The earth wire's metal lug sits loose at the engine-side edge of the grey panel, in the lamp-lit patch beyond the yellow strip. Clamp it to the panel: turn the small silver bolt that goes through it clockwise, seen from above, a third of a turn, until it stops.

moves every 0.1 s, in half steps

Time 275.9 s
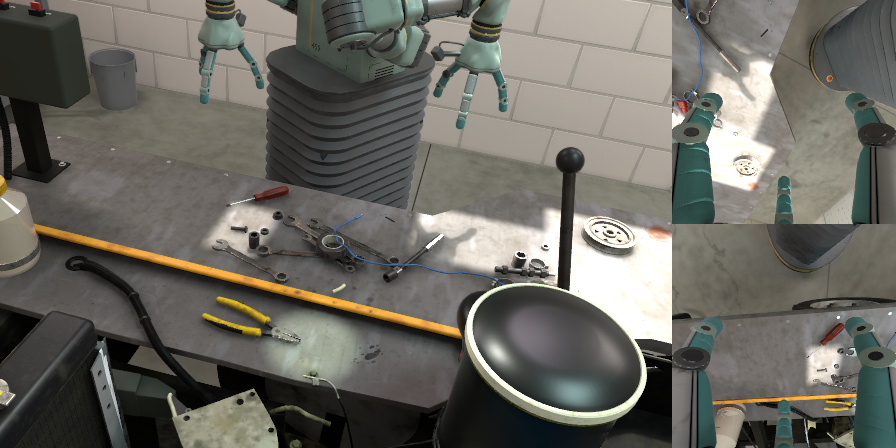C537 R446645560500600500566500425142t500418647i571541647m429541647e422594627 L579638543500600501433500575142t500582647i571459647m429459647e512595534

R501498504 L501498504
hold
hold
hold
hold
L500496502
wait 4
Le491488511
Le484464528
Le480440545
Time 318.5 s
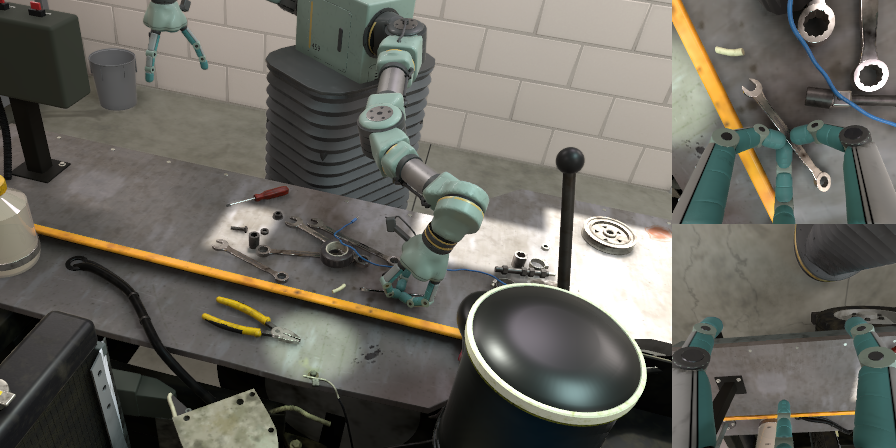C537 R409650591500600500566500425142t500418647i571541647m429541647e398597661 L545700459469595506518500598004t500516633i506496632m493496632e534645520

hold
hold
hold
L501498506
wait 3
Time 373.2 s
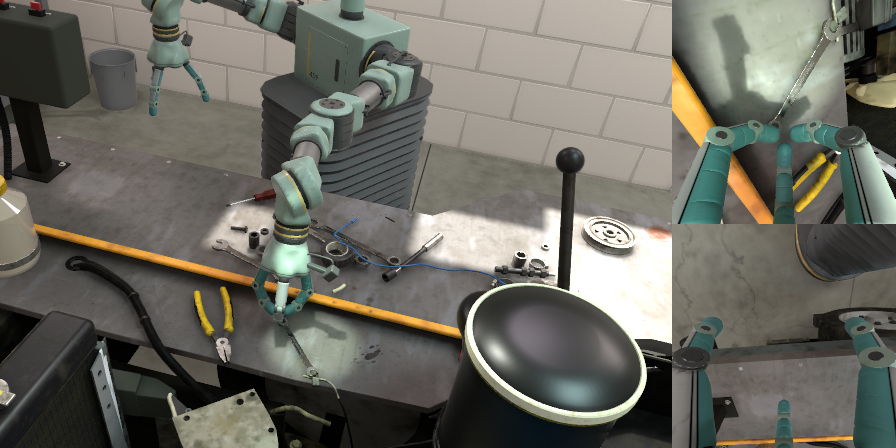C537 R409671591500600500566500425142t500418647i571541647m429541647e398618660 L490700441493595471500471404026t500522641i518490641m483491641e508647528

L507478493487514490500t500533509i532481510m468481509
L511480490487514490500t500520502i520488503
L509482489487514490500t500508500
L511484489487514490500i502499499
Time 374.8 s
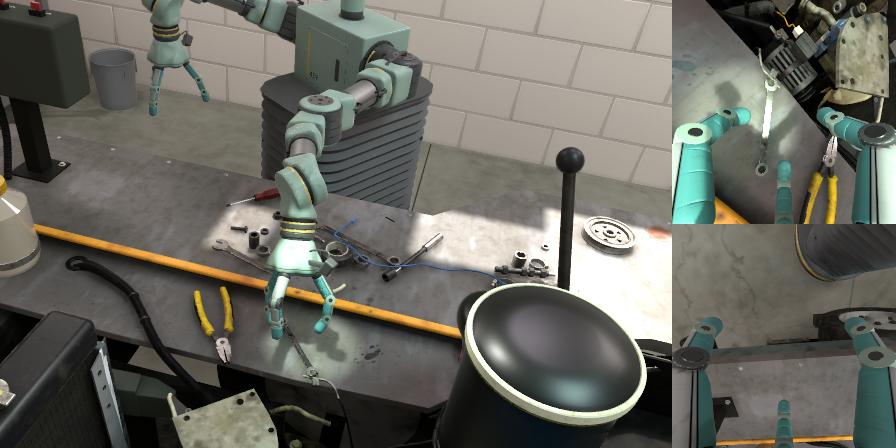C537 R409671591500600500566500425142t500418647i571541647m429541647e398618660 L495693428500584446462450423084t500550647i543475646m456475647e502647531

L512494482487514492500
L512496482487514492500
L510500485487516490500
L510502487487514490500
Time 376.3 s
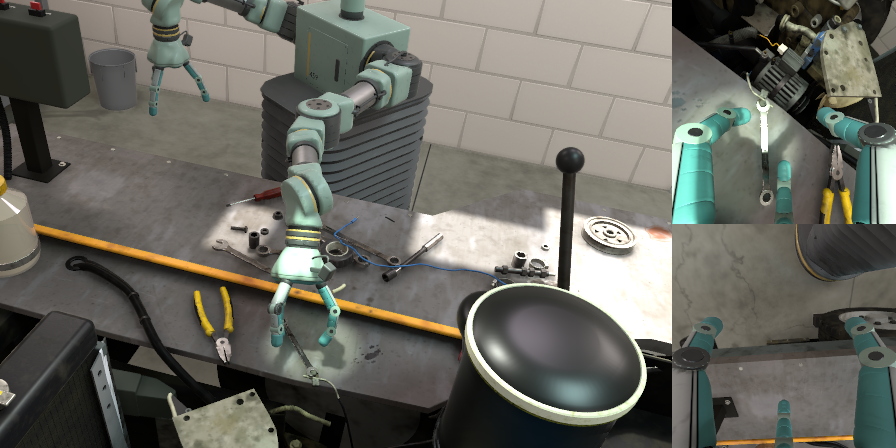C537 R409671591500600500566500425142t500418647i571541647m429541647e398618660 L497694423499578437449445433084t500550647i543475646m456475647e501649531

L505502505
L507508509
L510512511
L511510511
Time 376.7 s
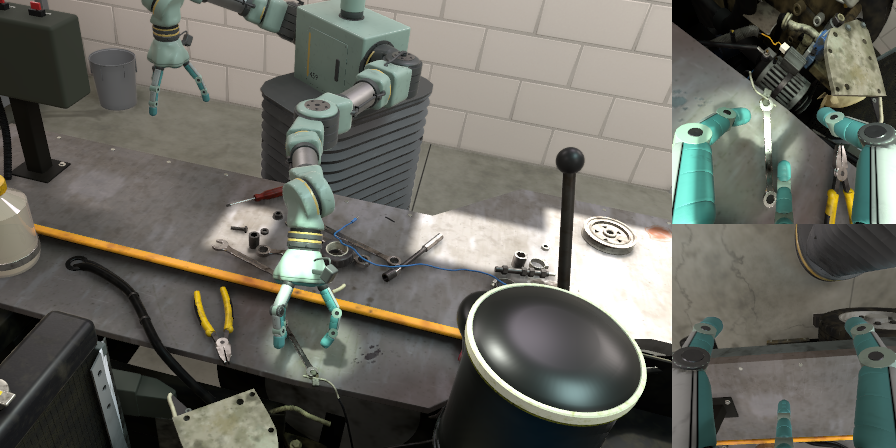C537 R409671591500600500566500425142t500418647i571541647m429541647e398618660 L498695424499578437449445434084t500550647i543475646m456475647e500650532

L514506512
L520502513502498502500
L527498519502496502500
L533496520503494504500
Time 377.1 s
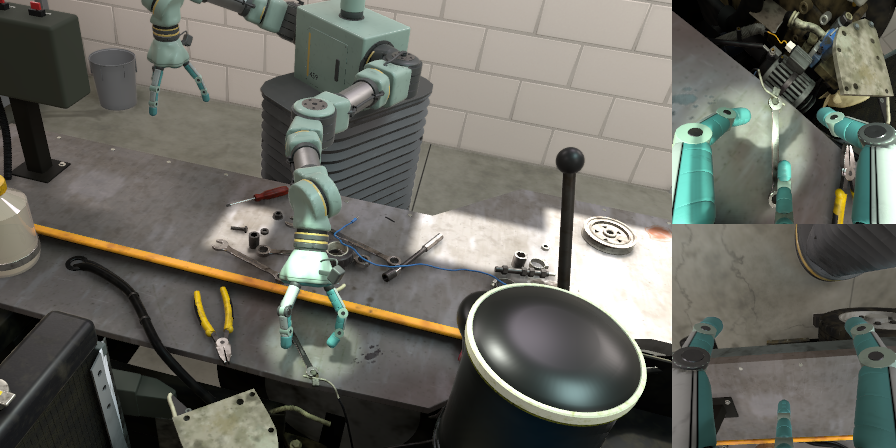C537 R409671591500600500566500425142t500418647i571541647m429541647e398618660 L502697426499578438451445432084t500550647i543475646m456476647e499650533

L537498521503492504500
L541498519504492503500
L544500514504492503500
L547500506504492501500
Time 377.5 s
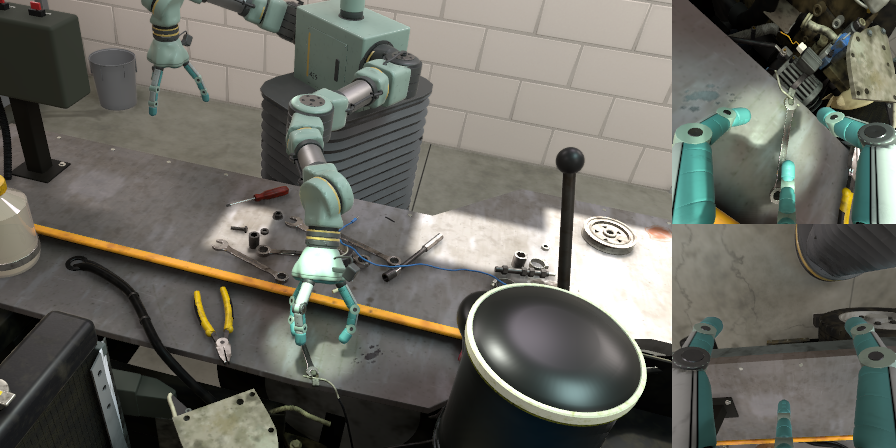C537 R409671591500600500566500425142t500418647i571541647m429541647e398618660 L507697428499579439455445429085t500550647i543475646m453480646e497649534

L549500502502492502500
L548500498502492502500m505492500
L548502494502492502500m508492501
L547502492504490501500
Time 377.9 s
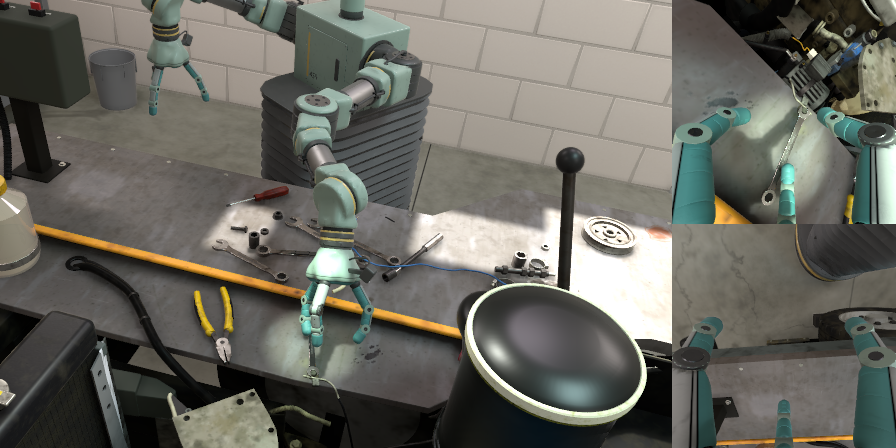C537 R409671591500600500566500425142t500418647i571541647m429541647e398618660 L513696428500580440460445426088t500550647i543475646m449476646e500648532

L547504492504490499500m510496501
L547506492502492500500m513496500
L549506491500492500500m514496500
L549506491498492498500m516496500
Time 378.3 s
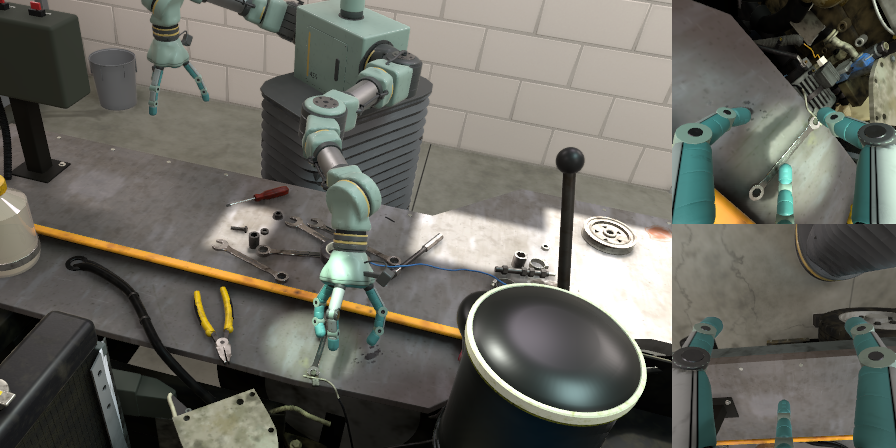C537 R409671591500600500566500425142t500418647i571541647m429541647e398619660 L519697427501582442465446423088t500550647i543475646m451473646e504648530

L550504493494492499500m516497500
L550502493490492497500m515498500
L552502495487494496500m514499500
L550500495487496496500m513499499
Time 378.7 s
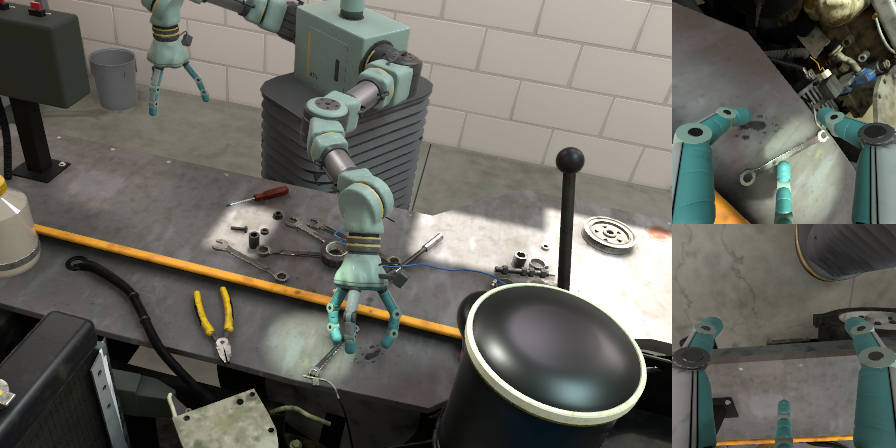C537 R409671591500600500566500425142t500418647i571541647m429541647e398619660 L526697426502579439468443424085t500550647i543475646m456474647e505648529

L540500497m513498499
Lm512498499
L520500499497498494500m513498499
hold
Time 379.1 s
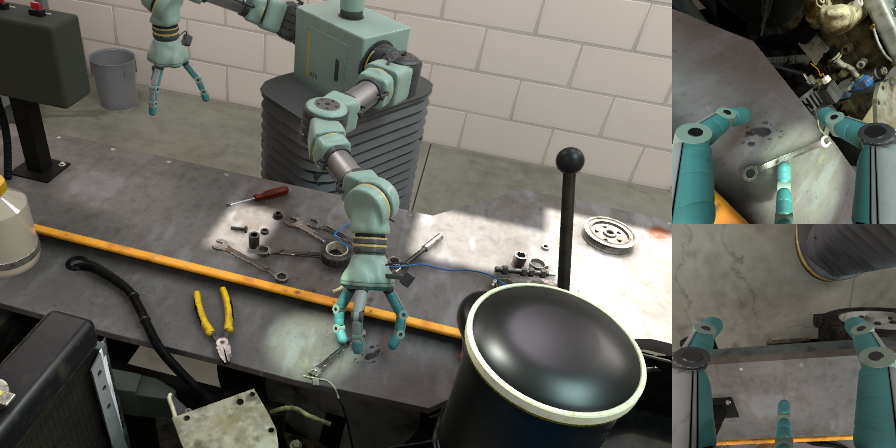C537 R409671591500600500566500425142t500418647i571541647m429541647e398619660 L528697425503578437469441426086t500550647i543475646m454474646e505648529

Lm515499499
hold
L508502503499500496500
L495502509503502496500m516499499
L494502519505502495500m516500499
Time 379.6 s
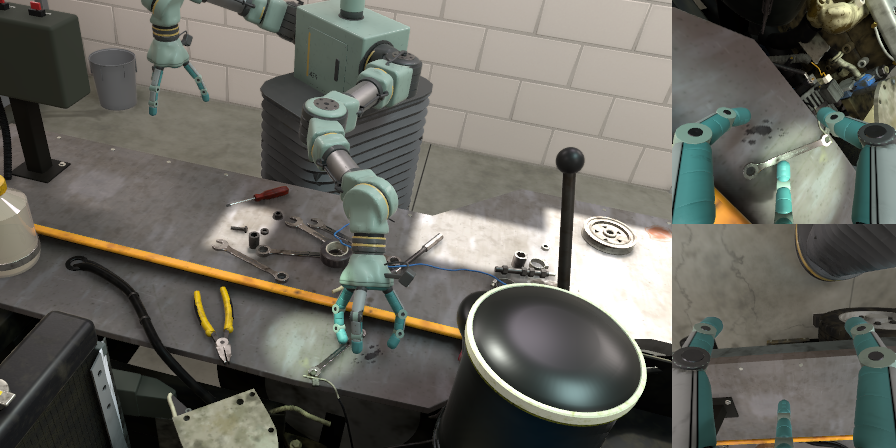C537 R409671591500600500566500425142t500418647i571541647m429541647e398618660 L527697426503578438469442425084t500550647i543475646m458474646e504648530

L506502527
L520500532e481490513
L528500531m507500500
L533498518498500498500m505499500
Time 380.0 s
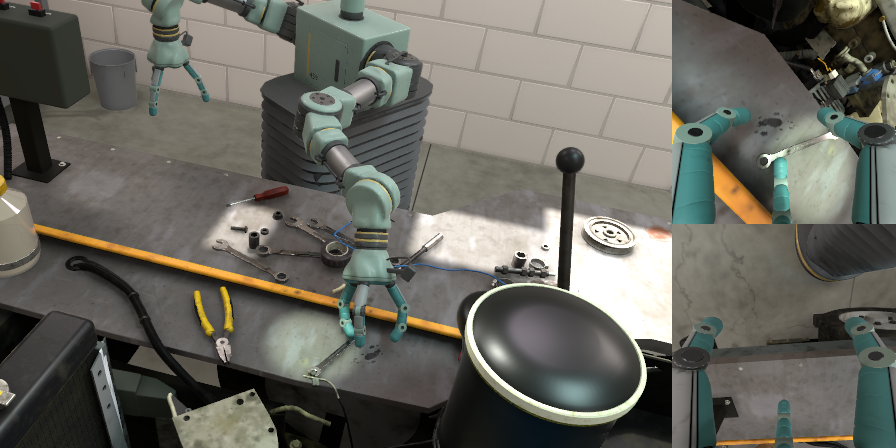C537 R409671591500600500566500425142t500418647i571541647m429541647e398619660 L529697431503579439468443424081t500550647i543475646m464474646e501646532

L538498499496500499500m503499500
L542498484494498497500m502499500
L545500474492498497500m503500500
L544502470492498497500m505501500
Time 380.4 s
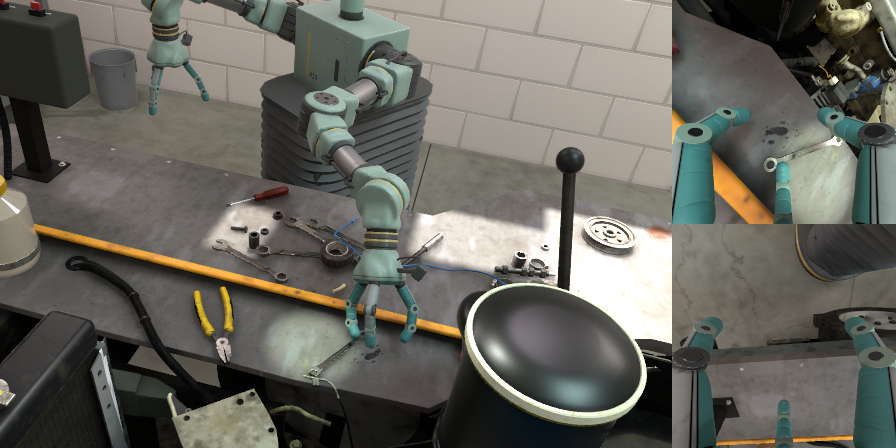C537 R409671592500600500566500425142t500418647i571541647m429541647e398619661 L534696429503577437468441426087t500550647i543475646m454472646e503646530

L542504464491500495500
L536506467491502495500m512504501
L529508474m516506501
Lm520509502
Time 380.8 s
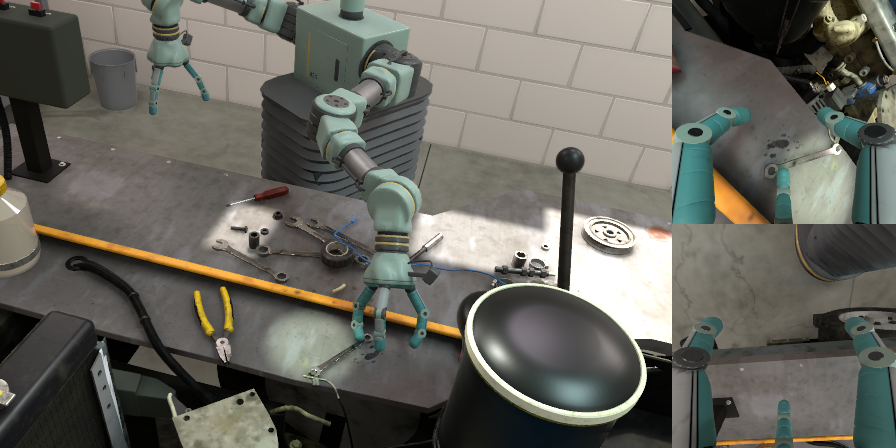C537 R409671592500600500566500425142t500418647i571541647m429541647e398619660 L537695426501577436468439427093t500550647i543475646m445468645e508646528

Lm523511501
Lm525512501
Lm528514500
L513512490m530515500
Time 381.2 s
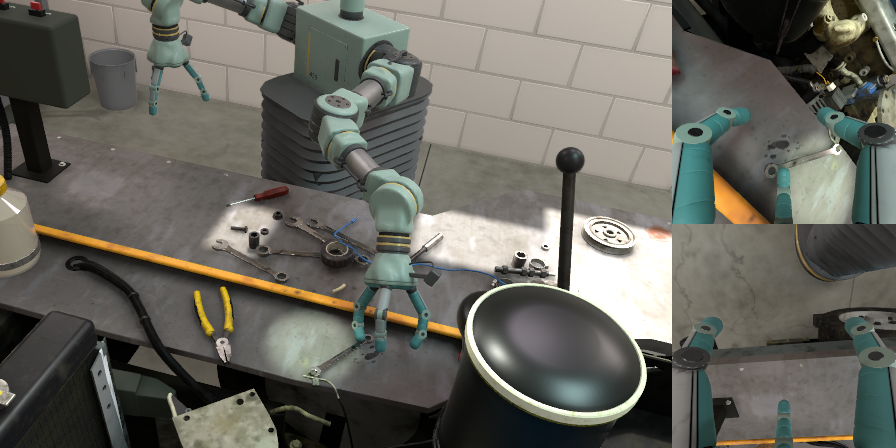C537 R409671592500600500566500425142t500418647i571541647m429541647e398619660 L537696426500577436468439427093t500550647i543475646m446468645e509646527

L502510502497494492500m531516499
L490508517501494494500m532517499
L485506522m532516498
L487500522497494492500m528515496
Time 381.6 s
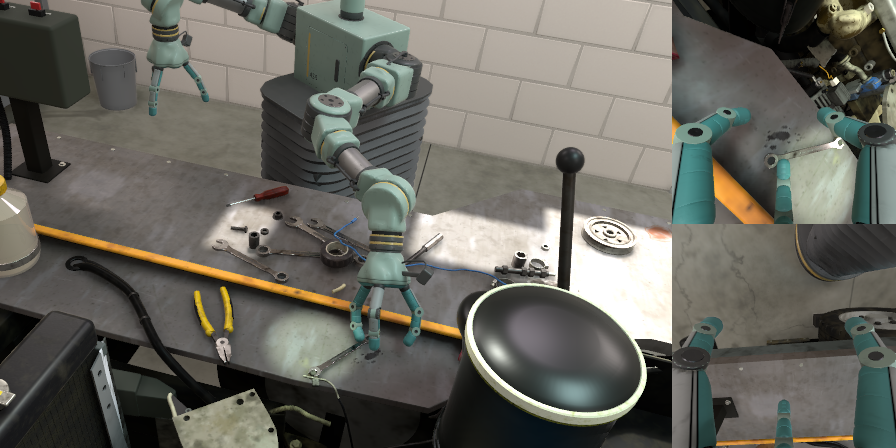C537 R409672591500600500566500425142t500418647i571541647m429541647e398619660 L534697429502578438468441425082t500550647i543475646m460476648e506646529

L492494515491490481500
L496488513488484469500
L495486511487480461500m515508496
L493486509486478457500m513506497
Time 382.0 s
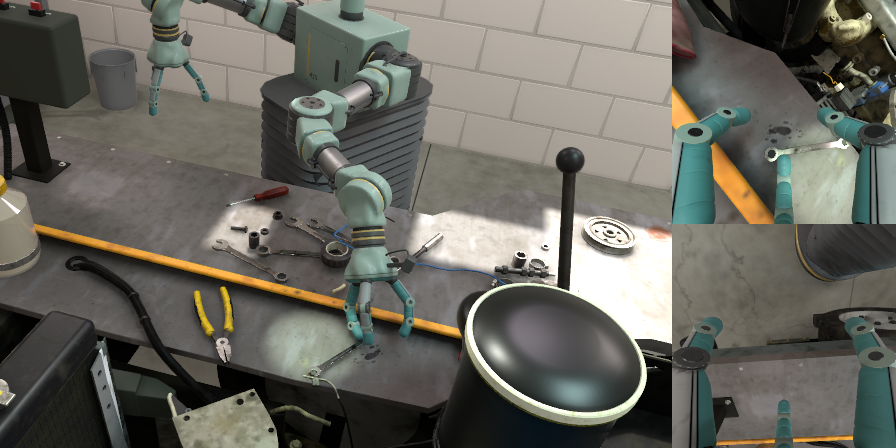C537 R409671591500600500566500425142t500418647i571541647m429541647e398619660 L533696431519574435466443425074t500550647i543475646m470482646e497650534

L493486509484478458500m511504497
L485490510484478458500m489494502
L485488510485478460500m482491503
L487488510487480461500m482492502
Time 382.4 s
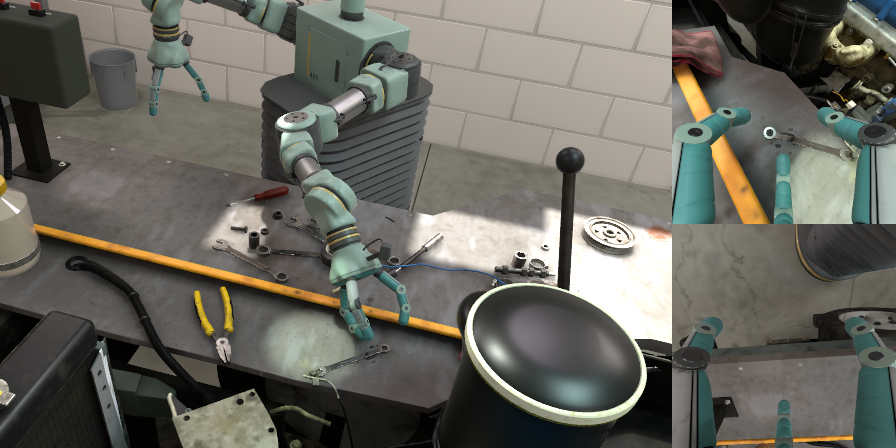C537 R409671591500600500566500425142t500418647i571541647m429541647e398619660 L532695432540563433462445425077t500550647i543475646m467480646e491662539

R500498502 L494492503490486473500m489495500
L507498493494492485500
L516502486497502494500
R502498502 L522502481498510498500
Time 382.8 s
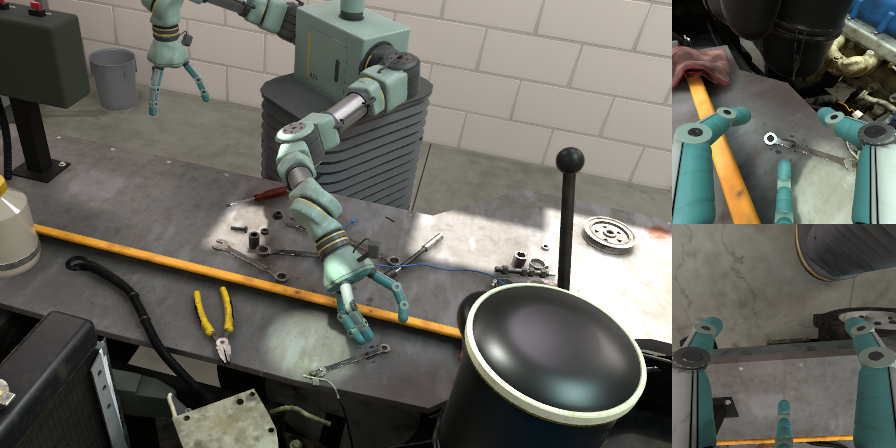C537 R409671591500600500566500425142t500418647i571541647m429541647e398619660 L533694431551554434460447425084t500550647i543475646m457476646e492668539

L519502477496518499500
L521500475494524497500
L521502473494528497500
L521502475492528497500m498498501e509488491
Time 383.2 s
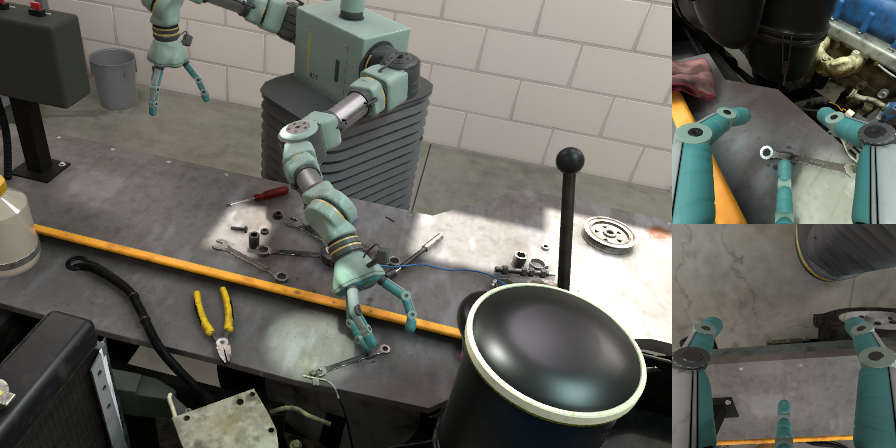C537 R409671591500600500566500425142t500418647i571541647m429541647e398619660 L535694426542552426449445433083t500550647i543475646m458477646e494667538

L516502482m498497501e509488491
L511500490496510499500m497496501e506494497
hold
Lm497496500
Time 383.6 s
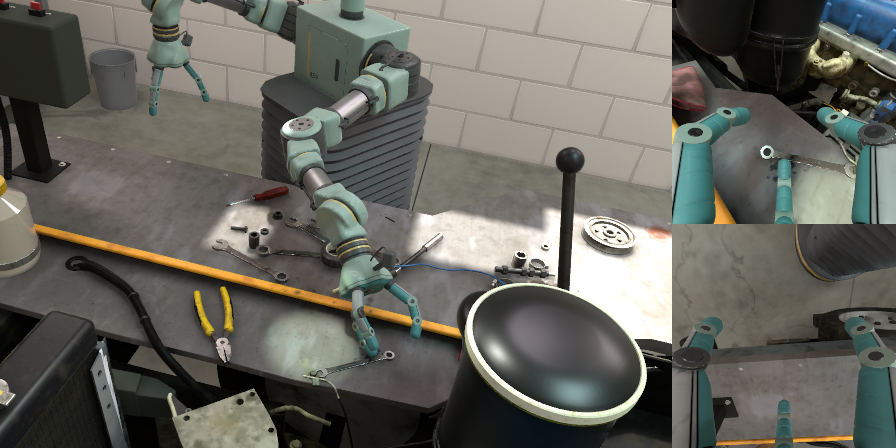C537 R409671591500600500566500425142t500418647i571541647m429541647e398619660 L536694424537551422445444438083t500550647i543475646m457476647e494664537

Lm497496499
Lm496496499
L503500504500500500500
L499494506500500502500
L499490508505498509500m496495500
L503486508511494519500
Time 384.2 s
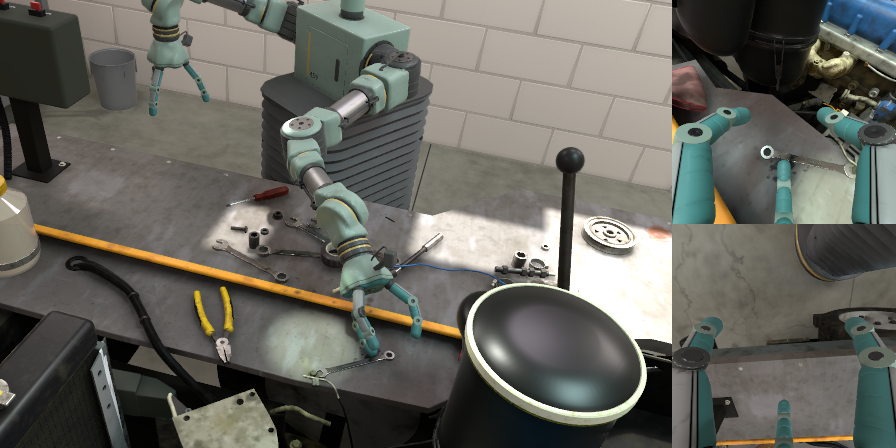C537 R409671591500600500566500425142t500418647i571541647m429541647e398619660 L536694424537551422446444437084t500550647i543475646m457475647e494663537

L511482505516492530500
L518480500519490538500m500501500
L527482492520488542500m502503500
L537490487522488542500
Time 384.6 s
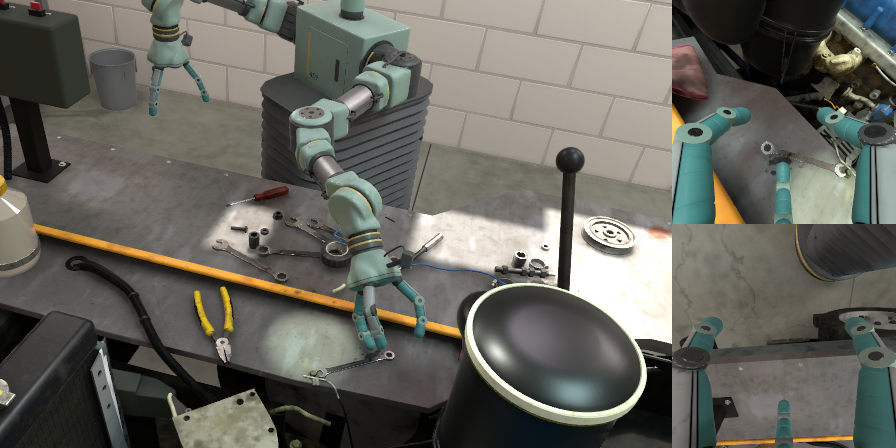C537 R409671591500600500566500425142t500418647i571541647m429541647e398619660 L538692424530565430461442429086t500550647i543475646m454473647e500654532

L547500488522488544500m502502500
L553508491522488544500
L554514495522488543500
L548516498522488543500
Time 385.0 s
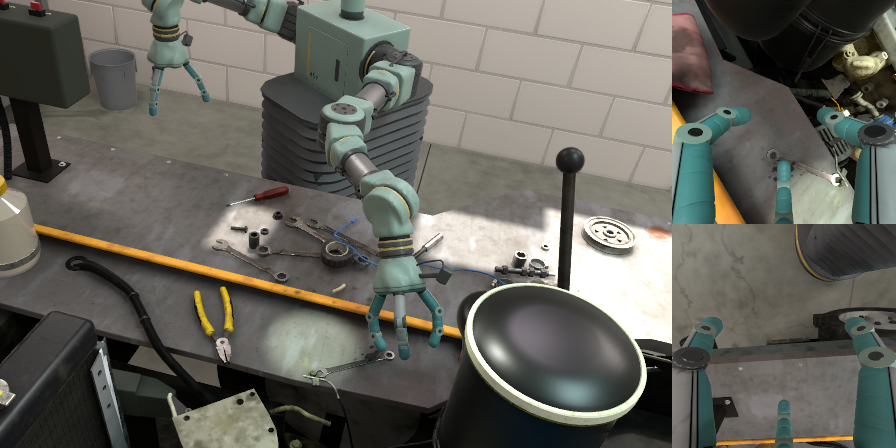C537 R409671591500600500566500425142t500418647i571541647m429541647e398619660 L546694422517579441481444419085t500550647i543475646m456474647e516647524

L536512499519490536500
hold
hold
L501496504
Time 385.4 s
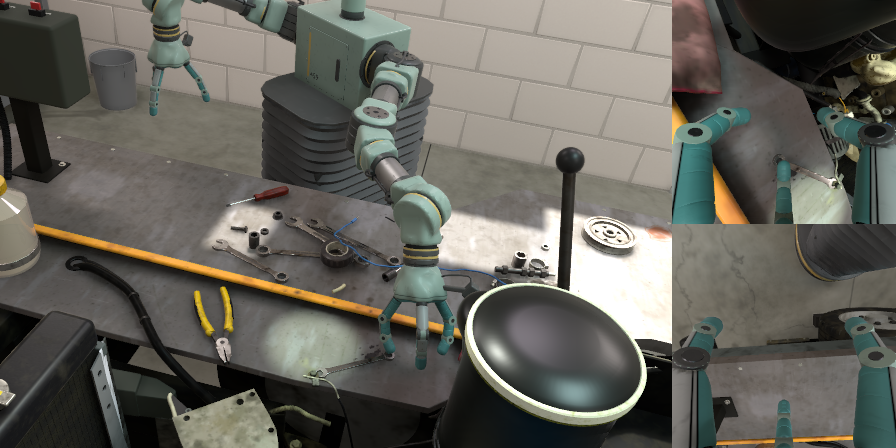C537 R409671591500600500566500425142t500418647i571541647m429541647e398619660 L550696421506586449493449414085t500550647i543475646m456474647e528646520

hold
hold
hold
hold
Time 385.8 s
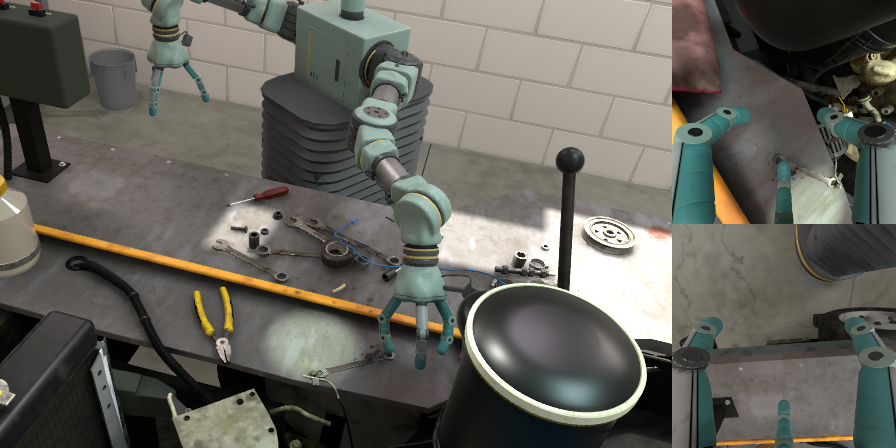C537 R409671591500600500566500425142t500418647i571541647m429541647e398619660 L550696421506586449493449414085t500550647i543475646m456474647e528646520

L503496504
hold
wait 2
L500502502500504500500
L500508500500508500500
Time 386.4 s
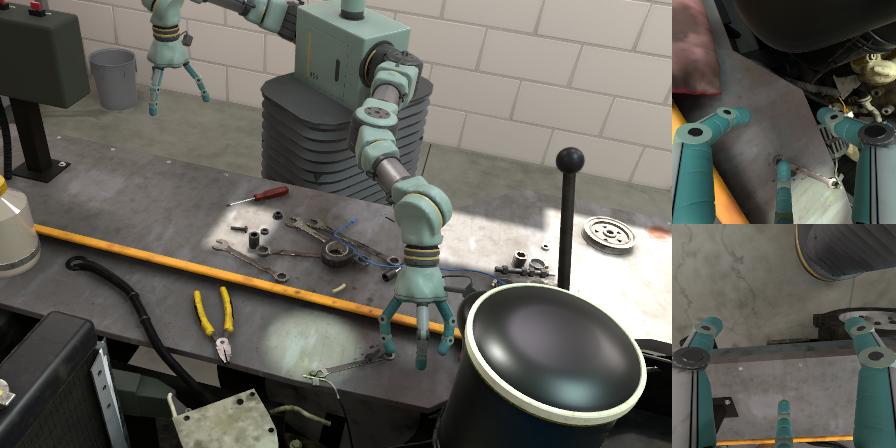C537 R409671591500600500566500425142t500418647i571541647m429541647e398619660 L550696421506586449492449414085t500550647i543475646m456474647e529646520

L500512500500512500500
L500510500500512500500
L497506504500512502500
L495502509502512502500
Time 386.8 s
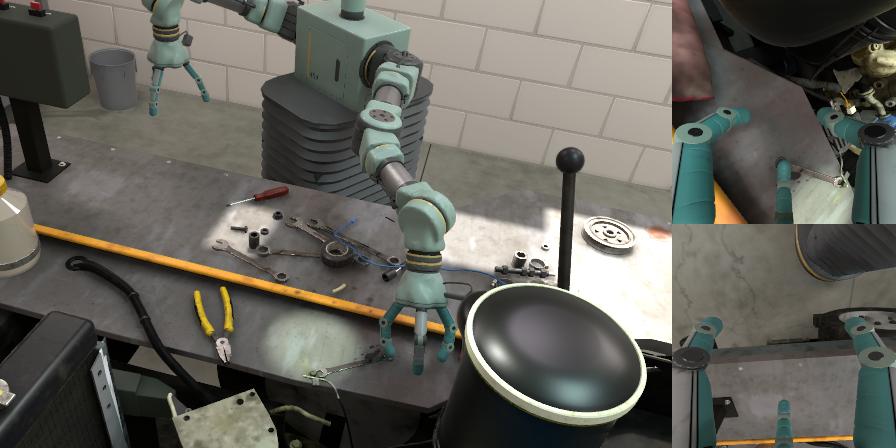C537 R409671591500600500566500425142t500418647i571541647m429541647e398619660 L550698420502586449486449415084t500550647i543475646m456475647e531647519

L490498515506514501500
L487498520508516499500
L483498522508518499500
L481498525508518499500
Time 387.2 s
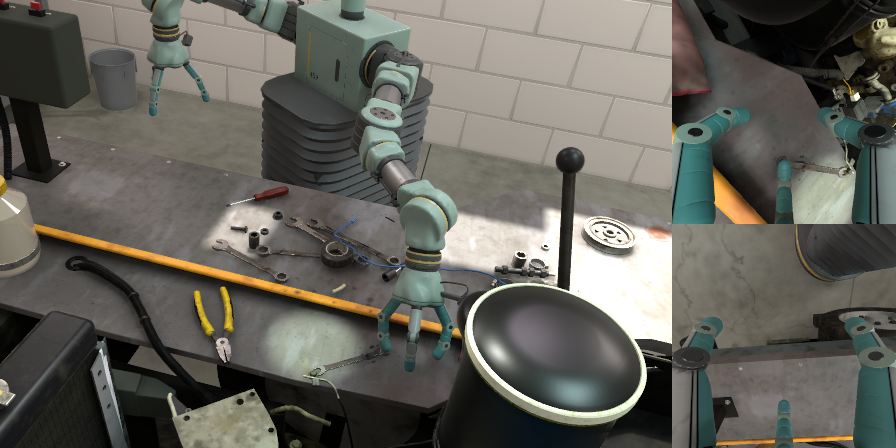C537 R409671591500600500566500425142t500418647i571541647m429541647e398619660 L548699423498588452478453414084t500550647i543475646m457476647e531645519

L481498523508516499500
L482496518506514499500
L488492514504512499500
L493486509m499498500
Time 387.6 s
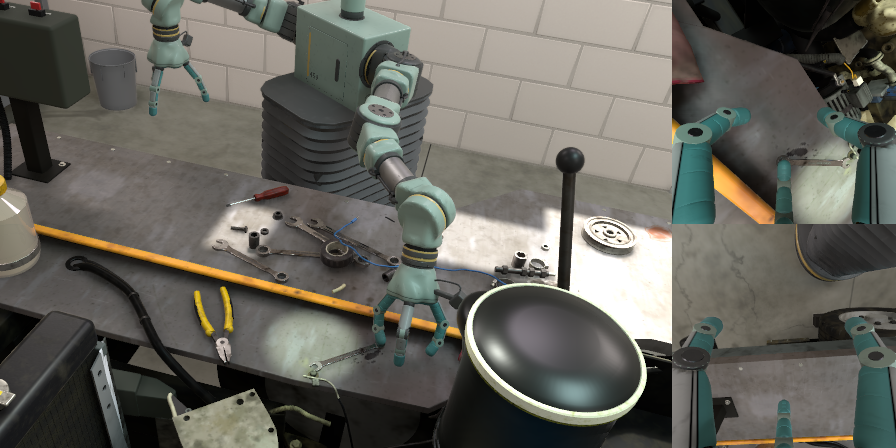C537 R409671591500600500566500425142t500418647i571541647m429541647e398619660 L545699425494589456471456415084t500550647i543475646m457475647e530644520

L496476503502508500500m499499500
L496468501502506500500
L498472500
Lm500501500
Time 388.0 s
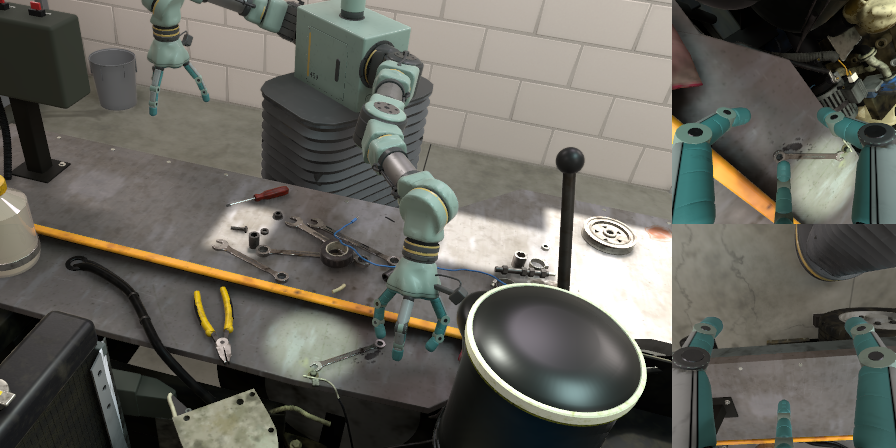C537 R409671591500600500566500425142t500418647i571541647m429541647e398619660 L544695425493590457469457415085t500550647i543475646m456474647e532642519

L501490504
L501494504
hold
hold
L497498508502500500500t500492497i493504497m507504498
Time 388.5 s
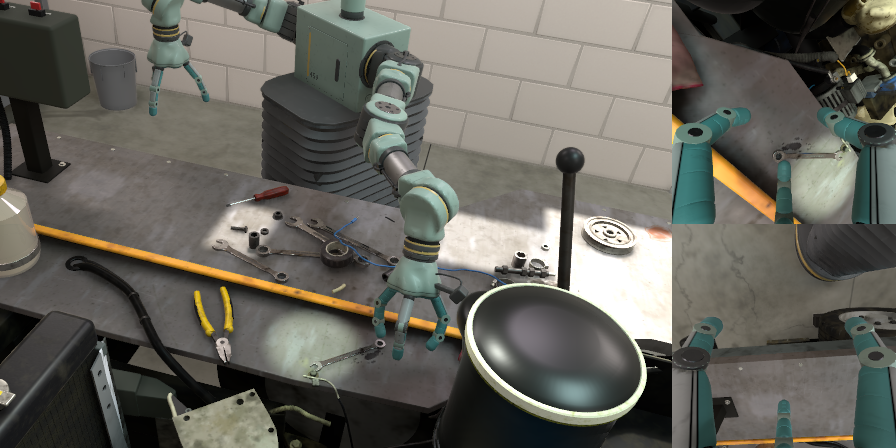C537 R409671591500600500566500425142t500418647i571541647m429541647e398619660 L544695425493590457469457415084t500550647i543475646m456475647e533642519

L493500511506500499500t500488493i490506493m511506494
L490504513508500499500t500488492i489506492m511506493
L490504515508500497500t500489490i488507489m512507488
L490504515508498497500t500489492i489506492m510506491
